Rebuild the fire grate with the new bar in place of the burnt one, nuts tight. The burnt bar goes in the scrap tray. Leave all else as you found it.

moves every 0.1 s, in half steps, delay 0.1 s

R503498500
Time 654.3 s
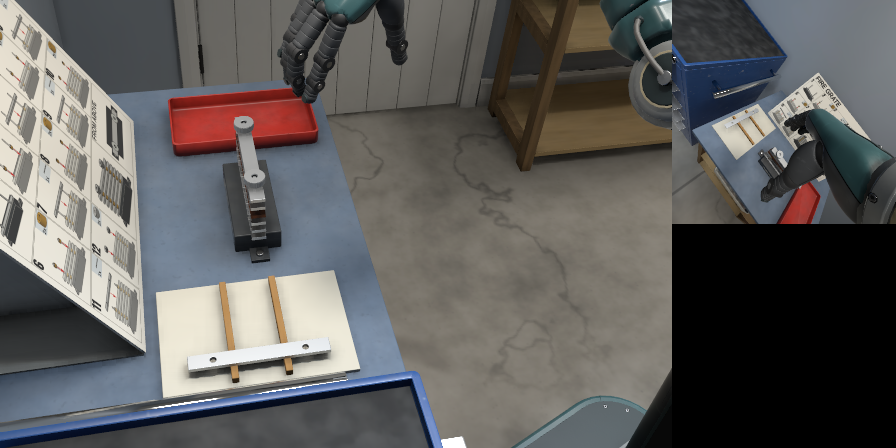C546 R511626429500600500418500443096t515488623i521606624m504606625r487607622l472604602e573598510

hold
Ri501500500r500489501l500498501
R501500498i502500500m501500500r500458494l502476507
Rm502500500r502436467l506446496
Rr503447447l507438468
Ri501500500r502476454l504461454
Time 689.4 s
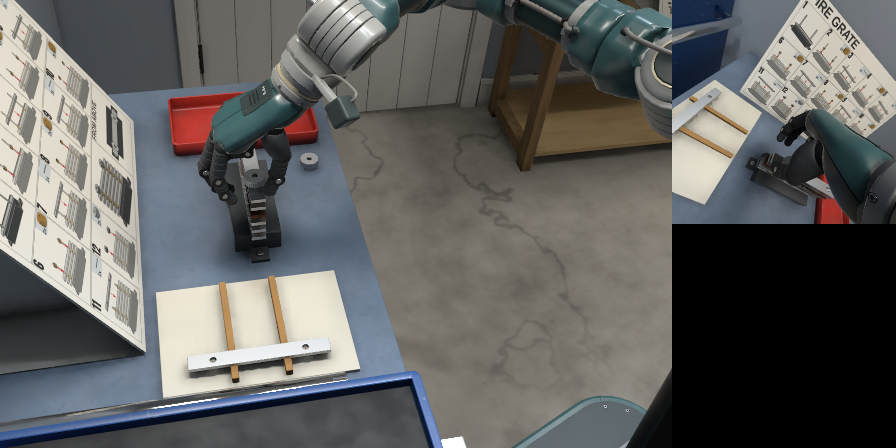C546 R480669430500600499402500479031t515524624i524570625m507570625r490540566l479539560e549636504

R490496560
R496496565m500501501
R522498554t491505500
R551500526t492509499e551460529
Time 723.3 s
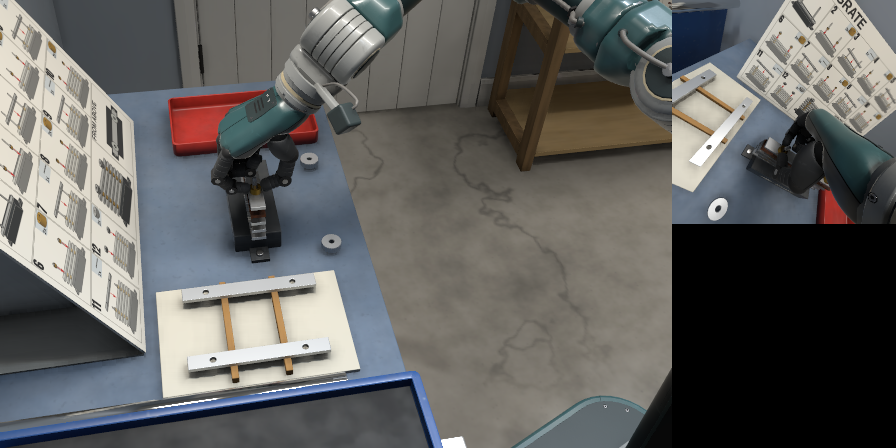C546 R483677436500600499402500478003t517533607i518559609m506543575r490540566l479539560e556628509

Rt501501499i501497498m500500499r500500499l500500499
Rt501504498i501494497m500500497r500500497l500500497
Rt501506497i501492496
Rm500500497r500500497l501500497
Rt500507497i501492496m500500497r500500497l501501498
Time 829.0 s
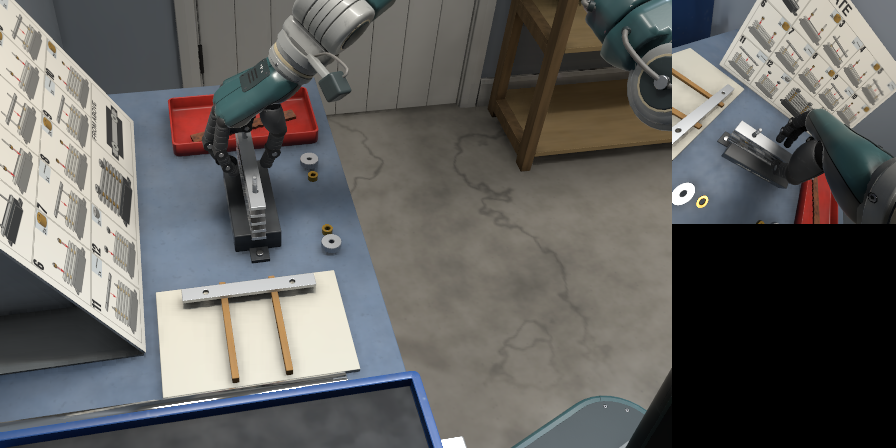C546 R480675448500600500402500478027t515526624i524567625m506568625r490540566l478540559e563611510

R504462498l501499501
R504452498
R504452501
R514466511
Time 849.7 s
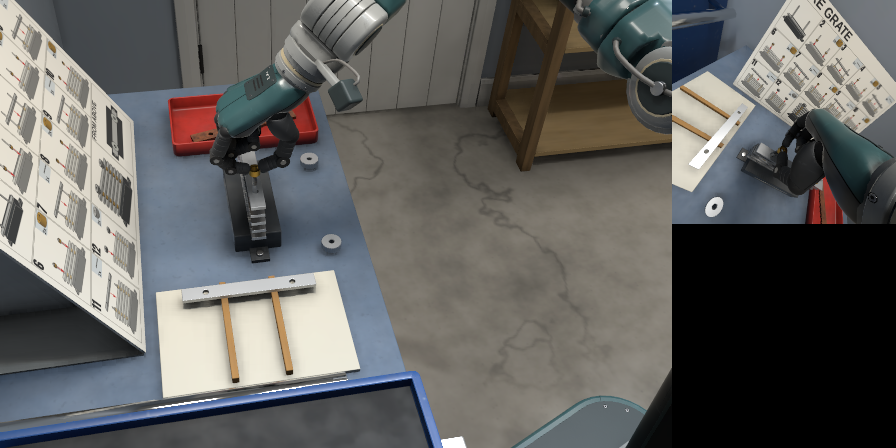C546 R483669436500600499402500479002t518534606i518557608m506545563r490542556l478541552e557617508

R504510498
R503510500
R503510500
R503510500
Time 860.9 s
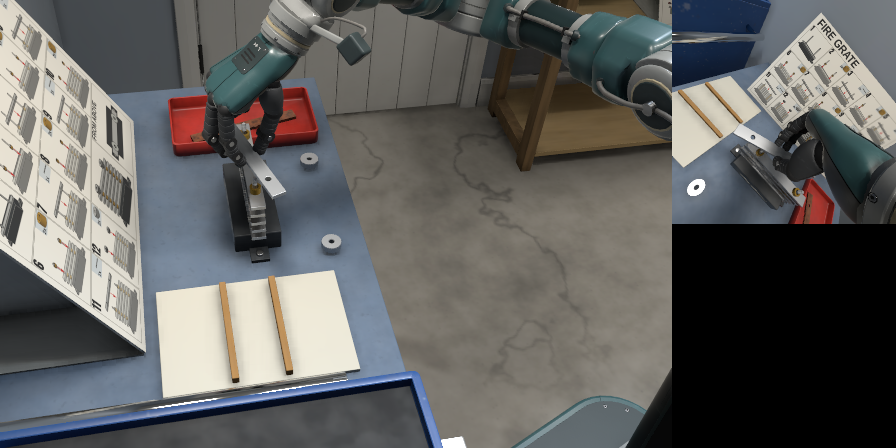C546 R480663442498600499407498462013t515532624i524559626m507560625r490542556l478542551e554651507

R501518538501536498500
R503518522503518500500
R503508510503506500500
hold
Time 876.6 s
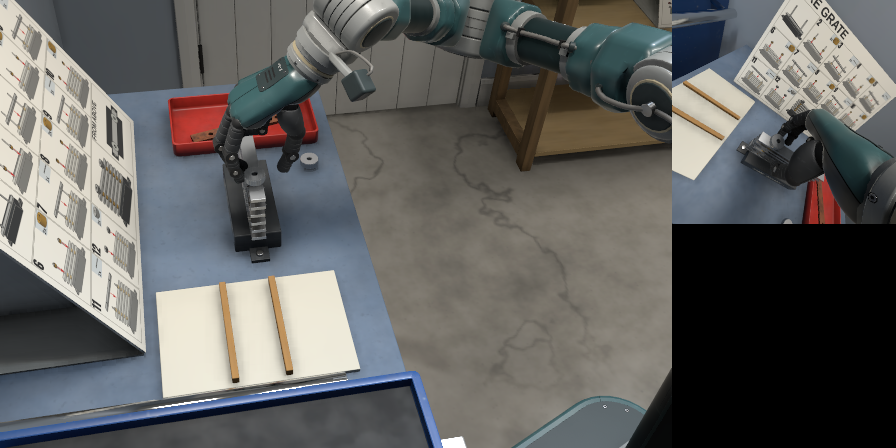C546 R484668441499600499402499478033t516523624i524573626m506570625r490540566l478539559e554655506

R469496461i500499500
R497494448
R512494441500500503500e496344495
R523496447e497392488
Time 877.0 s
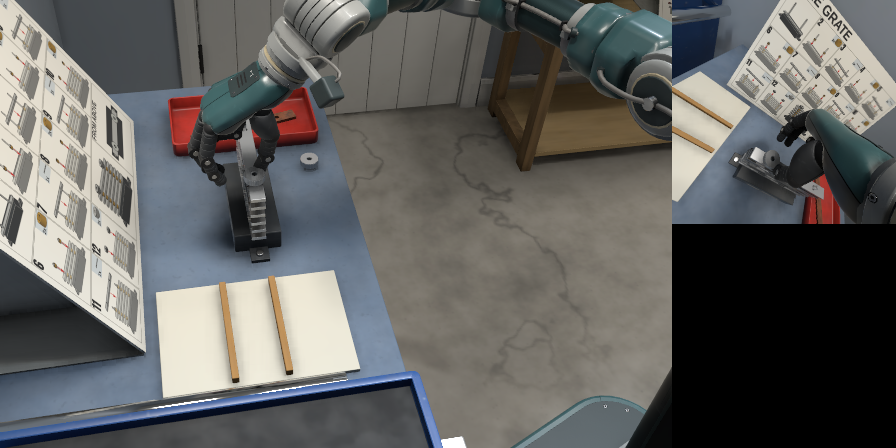C546 R479668435500600501402500479037t506518624i524570625m506570625r490540566l478539559e551626506

R541498466t512510500e499524502
R554500495e505652514
R541502526t501502500e509692504
R513500545498500499500t499499500
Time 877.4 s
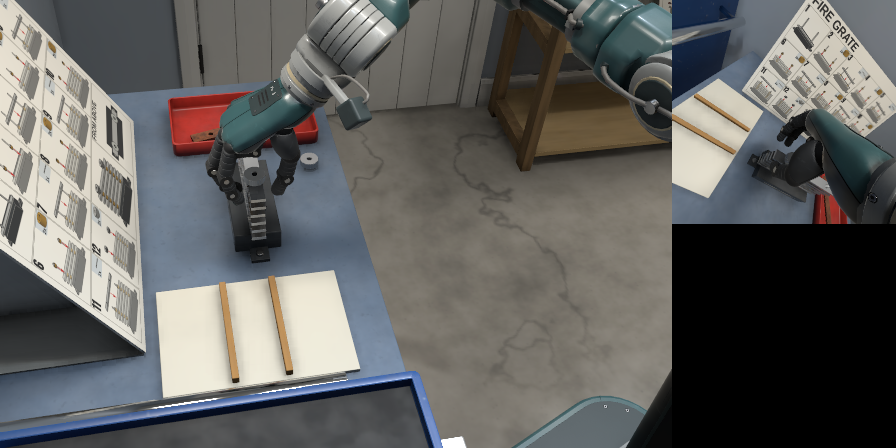C546 R487668430498600500402498478031t517524624i524570625m506570625r490540566l478539559e551644506

R497502558t498499500
R495504564
R499502547m499492498
R502502524i498492499m500498499
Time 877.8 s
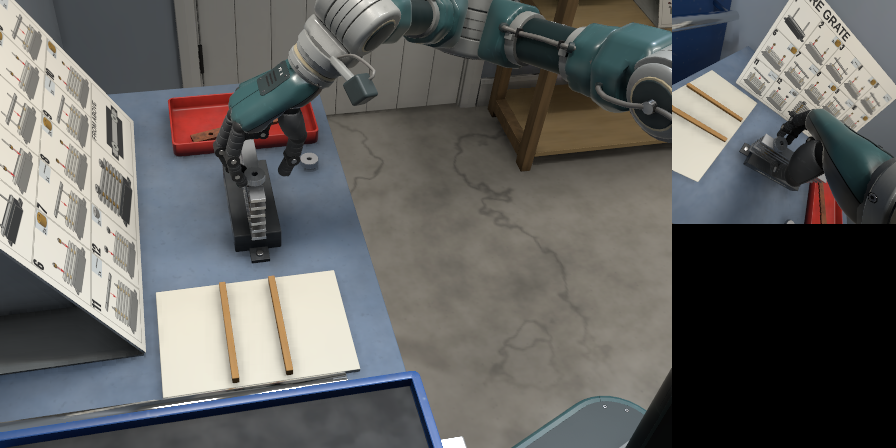C546 R486668440498600499402498478036t515523624i525577626m506571625r490540566l478539559e555660505

Ri499493499
Ri499496499m500501500
Ri500499500m500501501
hold
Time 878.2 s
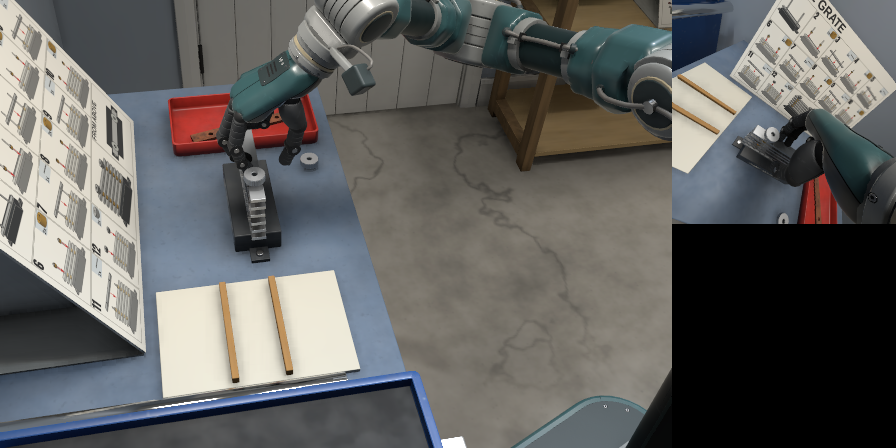C546 R486669442499600500402499479031t515523624i523569625m506570625r490540566l478539559e556660505

hold
R502496497i500501500
hold
R502498497
hold
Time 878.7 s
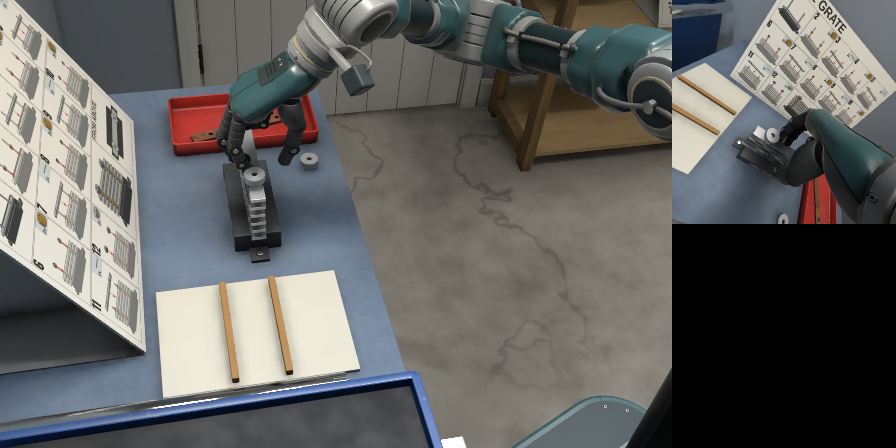C546 R486668442499600500402499479032t515523624i523570625m506571626r490540566l478539559e555659505

hold
R470498490i501501500
R444498481
R457496467
R489496454e489374512
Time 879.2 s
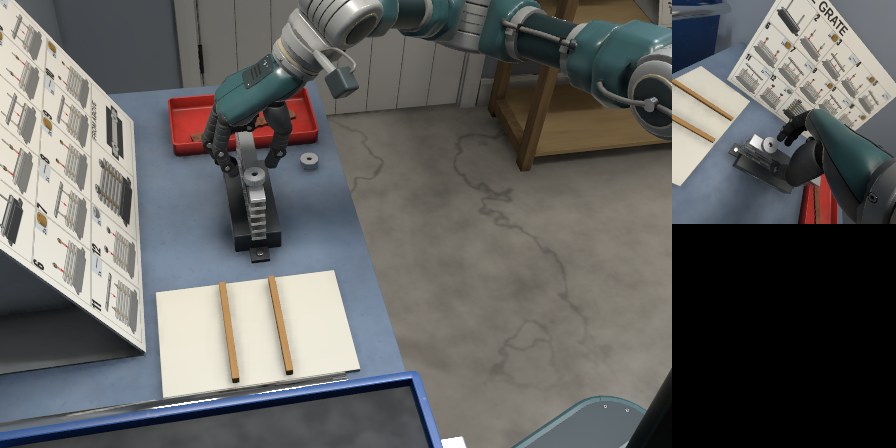C546 R478669439500600500402500479032t515523624i524570625m506571626r490540566l478539559e551646506

R510494447
R516494442t508503500e496348485
R531496453t512508500e493468490
R543502483t511512500e501604516
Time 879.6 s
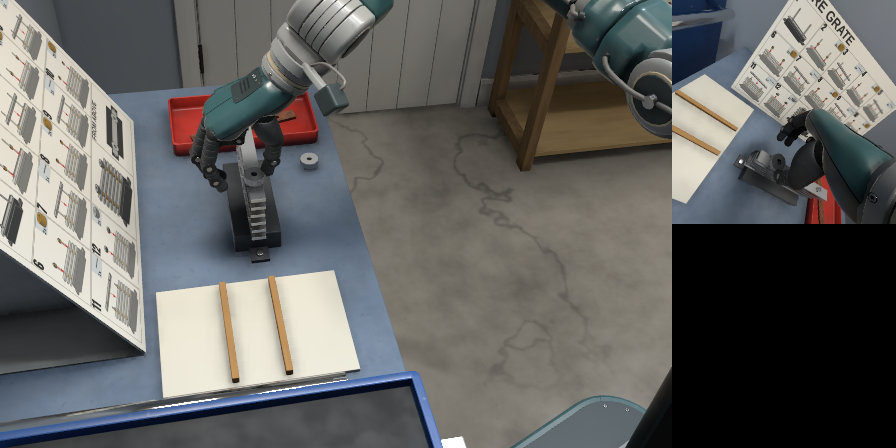C546 R481668430500600500402500478037t512518624i524571625m506571626r490540566l478539559e551620504

R550502510t502503500e505682514
R531502529t498500500e505688494
R507502548t497498500e514636488
R494502561e522586494
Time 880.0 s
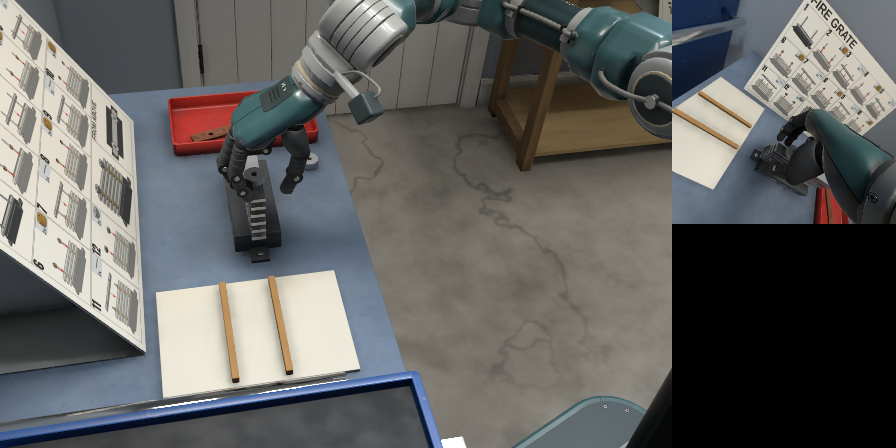C546 R487668432498600498402498478033t516524624i524571625m507574626r490540566l478539559e552652505

R487502560m499493498
R465502533m499493498
R446500499i498493499m500498499
R461496468m500501500
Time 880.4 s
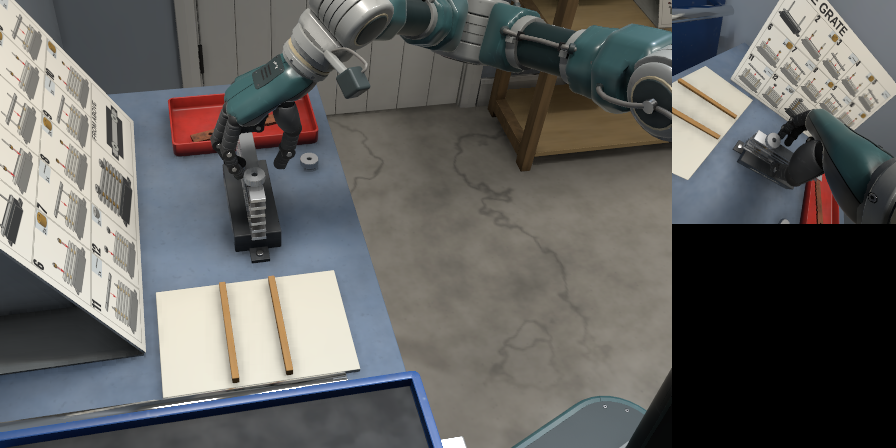C546 R481669441499600499402499478032t515523624i524571625m506569625r490540566l478539559e552653505

R491496456i500499500
R509498462e482510484
R511498463t507503500e471598455
R510502457t510504500e471590453
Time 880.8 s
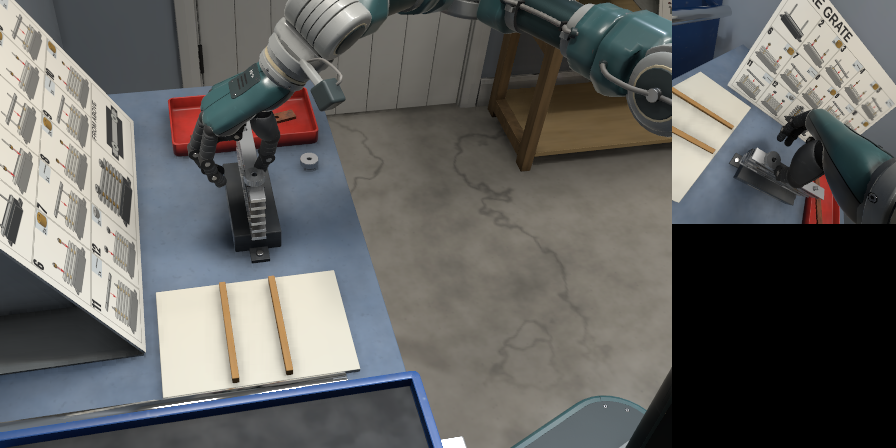C546 R479668435499600500402499479037t507518624i524570625m506571625r490540566l478539559e548651502

R507498460t512509500
R518498476t508512499
R547498498t501504500
R557498521t498500500
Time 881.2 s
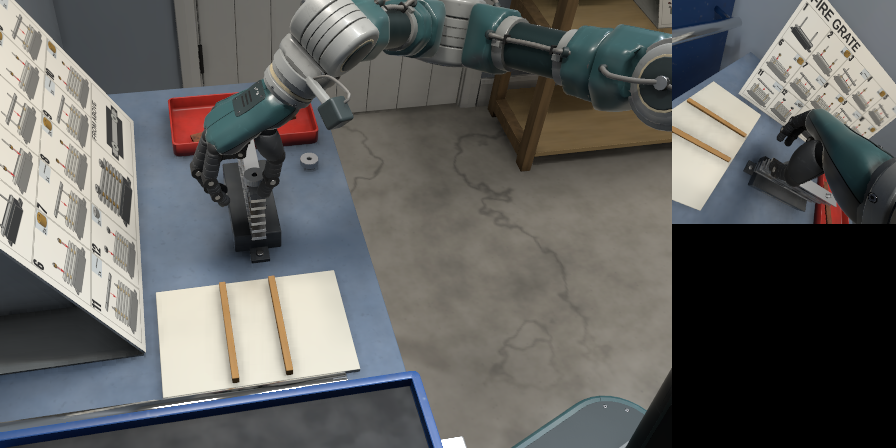C546 R482668428499600500402499478030t519525624i524570625m506571625r490540566l478539559e547654500

R533498540t497498500
R503500552
R490502563m499495499
R479502552t499499500m498490498
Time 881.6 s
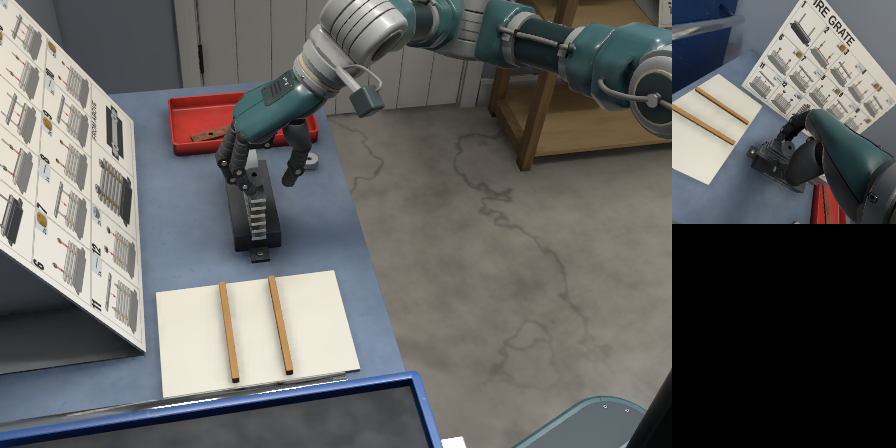C546 R486668436498600499402498478036t516524624i525573626m507577626r490540566l478539559e553660503

R456500522i497494499
R448498486i498494499m500499500
R471496458i499499500
R501498446e478460493
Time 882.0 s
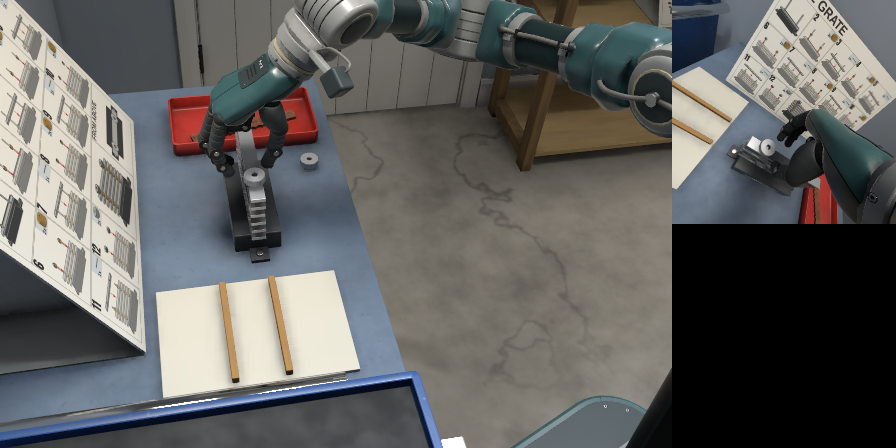C546 R478669439499600500402499479031t515523624i523570625m506569625r490540566l478539559e550651504

R513496440m500501500e473498477
R525496447t509505500e482510481
R545498471t510510500e506504505
R555500504t504505500e527516521
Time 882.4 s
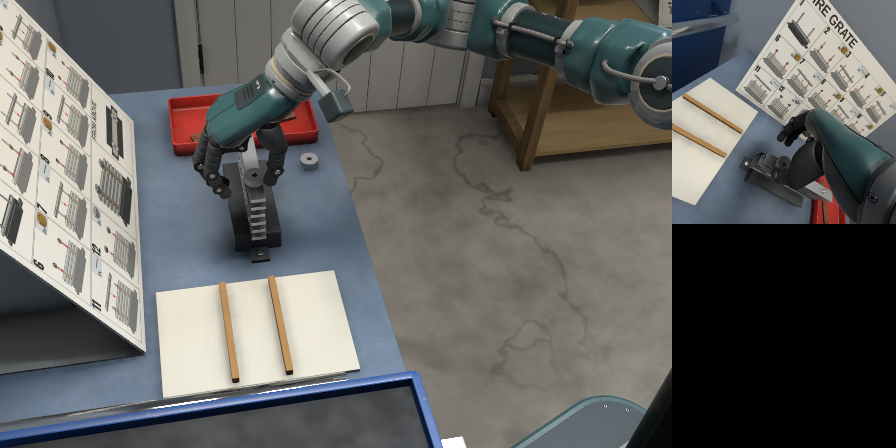C546 R482668429499600500402499478034t515521624i523570625m506570625r490540566l478539559e547651501

R536498535t500501500e532538517
R506498552
R490502563t498499500
R482502557m499491498
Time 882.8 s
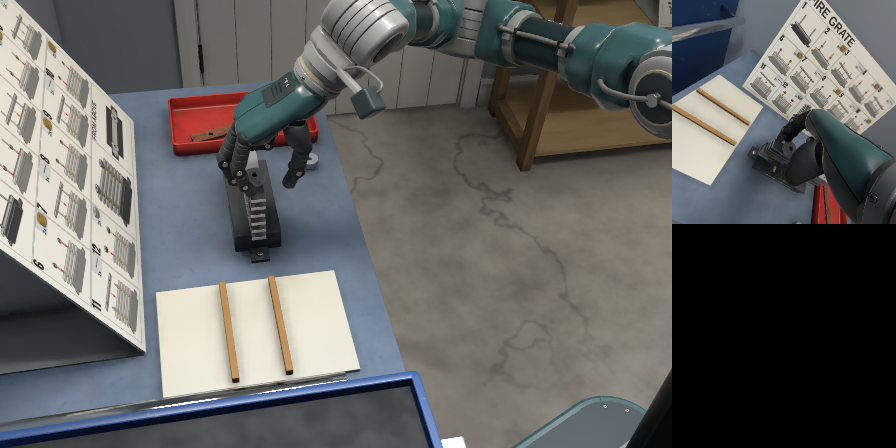C546 R486668435498600499402498478036t516524624i524572626m507578626r490540566l478539559e553659503

R461500528i499495499m499493499e494500495
R448498493i499493499m500499500e473464492
R466498462i500499500
R495498446
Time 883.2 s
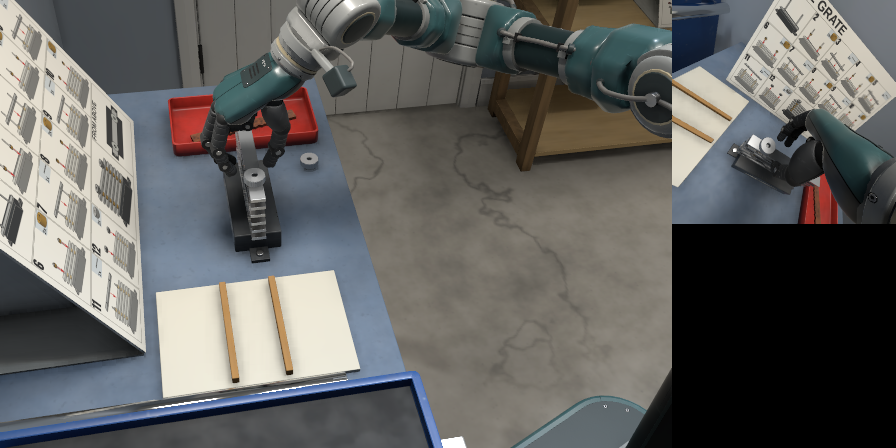C546 R478668440499600500402499479031t515523624i523570625m506569625r490540566l478539559e550654503

R511496438
R523498443t508503500
R545498467t512510500
R556500502t505506500e529506525
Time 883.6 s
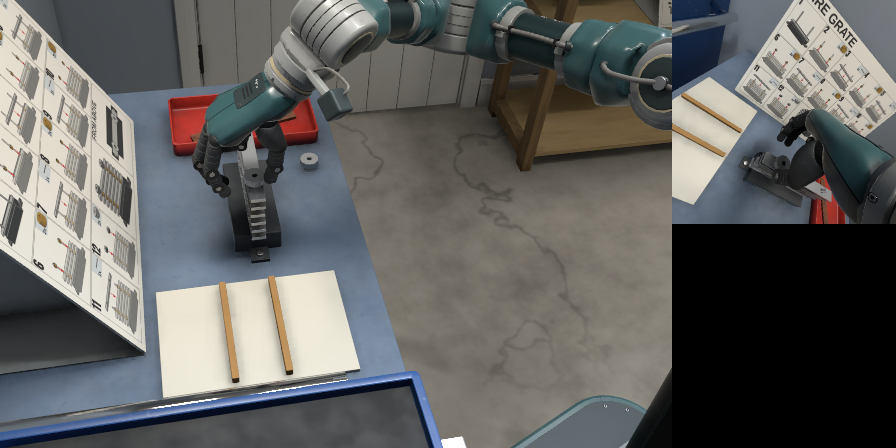C546 R482668429499600500402499479034t514521624i523570625m506570625r490540566l478539559e547652501

R536496535t501501500e534532521
R509500552t498499500
R491502561
R494502558m498491498
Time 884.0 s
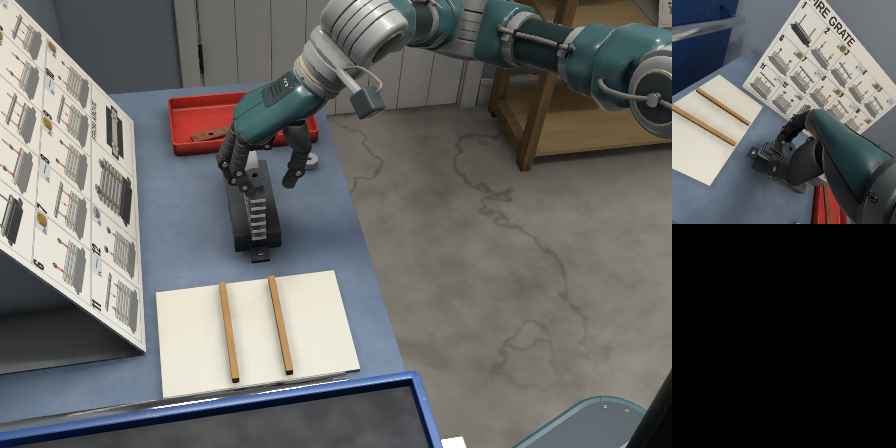C546 R487668435498600499402498478036t516523624i524572626m507578627r490540566l478539559e553660503

R499500537m499493498
Ri499491499m500499500
R503498500i500494499
Ri500496499
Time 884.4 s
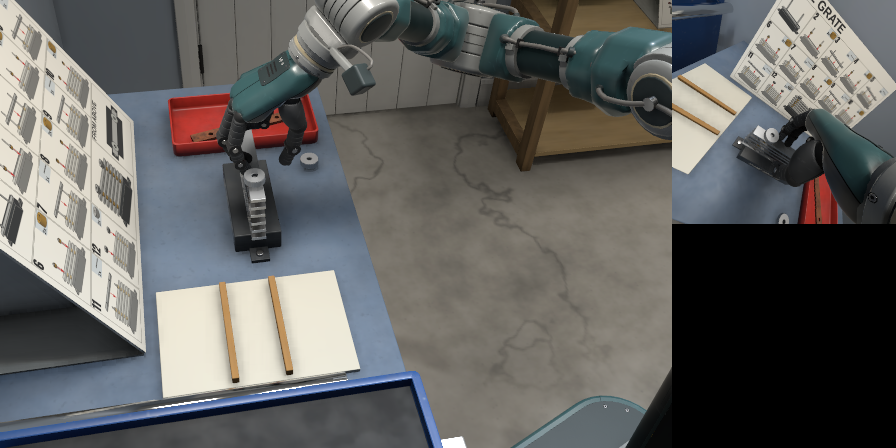C546 R486668442499600499402499479032t515523624i524571625m506569625r490540566l478539559e555663503

hold
R494498495
R464498488
R446496479
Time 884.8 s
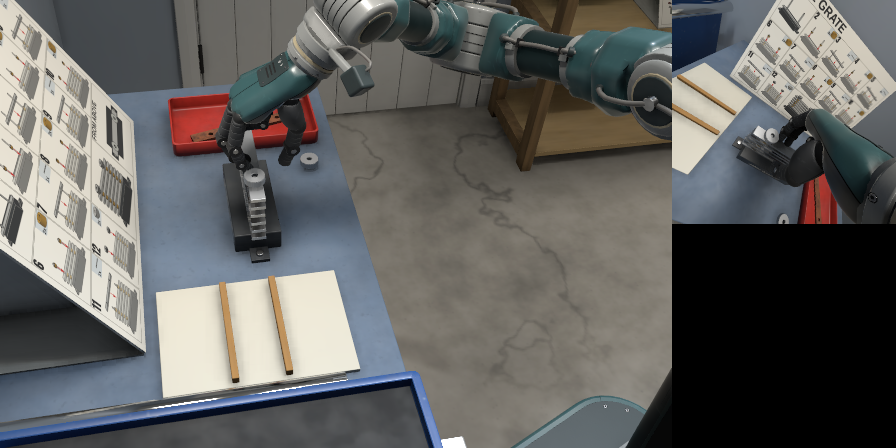C546 R484668442499600500402499479031t515523624i523567625m506570625r490540566l478539559e553659503

R465496463i500502501
R496496449i500503501
R512498441
R522498444t509504500
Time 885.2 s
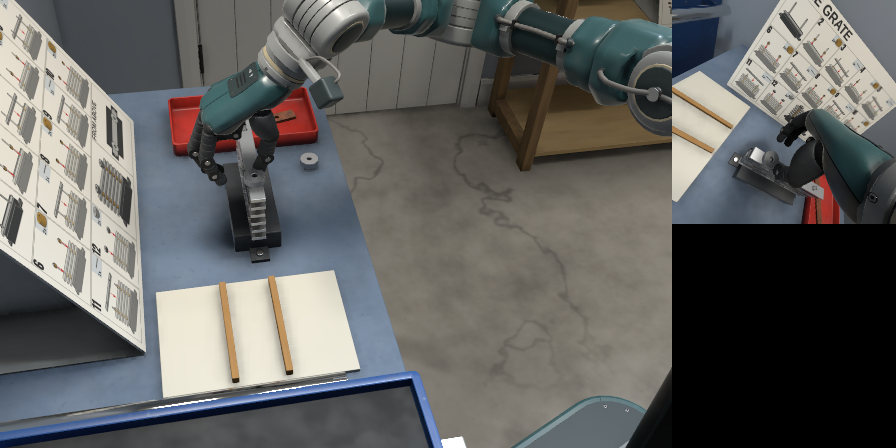C546 R479668435499600501402500479037t506517624i523570625m506570625r490540566l478539559e548649502

R539498465t512510500e503506502
R556498495e522508517
R542498527t500502500e531530519
R514498548t498500500
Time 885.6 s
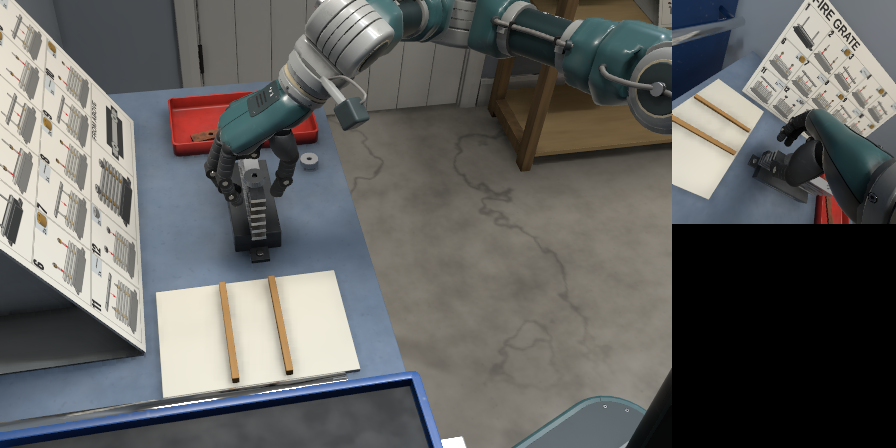C546 R487668429499600500402499478031t517524624i524570626m506570625r490540566l478539559e550652503

R493502560t498499500
R487502563
R469502537m499492498
R446500505i498492499m500498500
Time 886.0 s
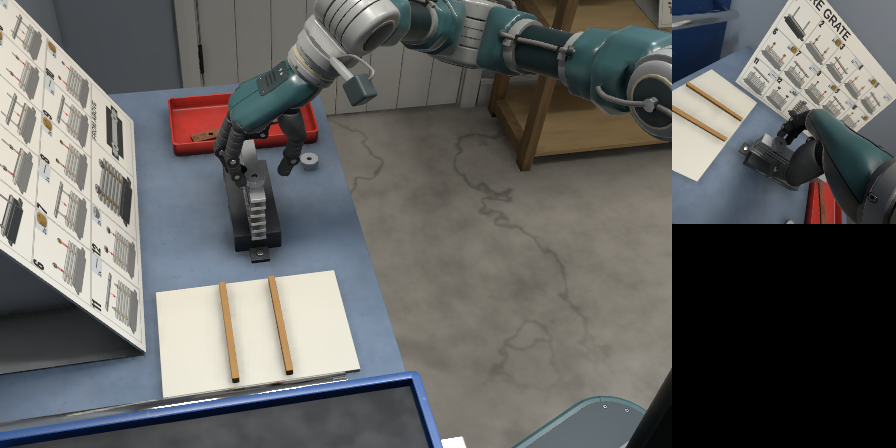C546 R485668441499600499402499478034t515523624i524575626m506571625r490540566l478539559e554660504

R456496469i500497499
R487496450i500500499m500501500
R509496442i500501500
R517498440
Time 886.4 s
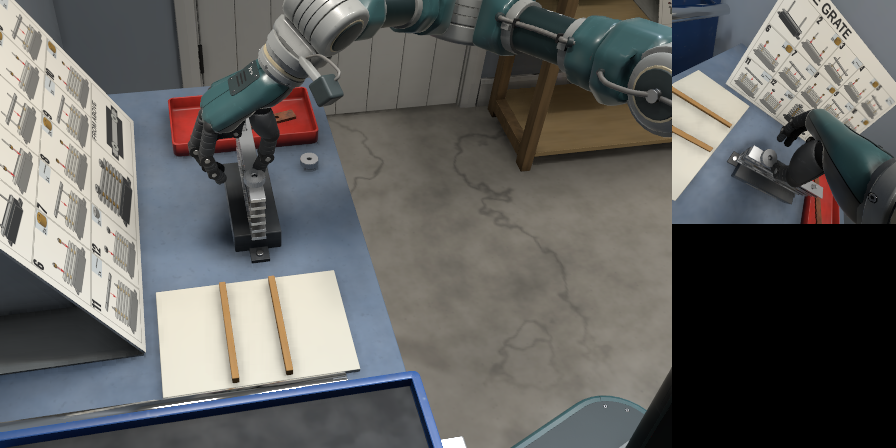C546 R478669436499600501402500479036t507519624i524570625m506570625r490540566l478539559e549647503

R531496456t511508500
R548498483t509511500e516494515
R550496513t502503500e529510522
R528498536t499500500
